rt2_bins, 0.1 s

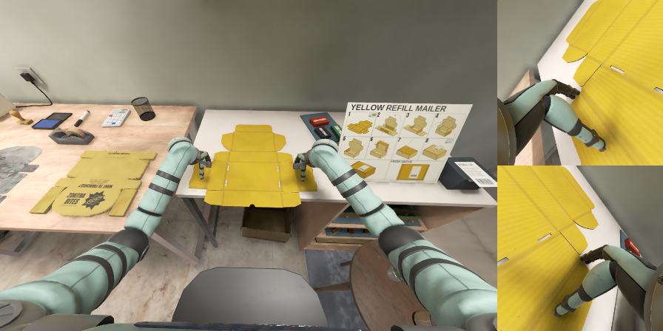R 551 -203 16, -10 -1 -100, 99 6 -10, 81, tips 13 -10 103, 18 90 104, 3 95 104. L 552 199 16, -10 1 -100, -99 8 10, 81, tips 13 10 103, 18 -90 104, 3 -92 104. Base. Head 1 47. Camera 117 2 573, 63 2 -77, 2 -100 0

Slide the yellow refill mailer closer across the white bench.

0 126 128 129 128 127 128 0 128 128 128 128 128 128 128 127 128 126 128 129 128 127 128 0 128 128 128 128 128 128 128 128 128 113 129 128 128 128
